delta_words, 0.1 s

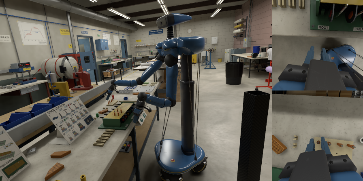R -406 566 1906, -47 88 0, -1 0 100, 25. L -54 575 1233, -31 94 14, 40 0 91, 26. Base. Camera 1434, -2 25 97, 100 9 0

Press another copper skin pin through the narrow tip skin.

R right 0 B500500500
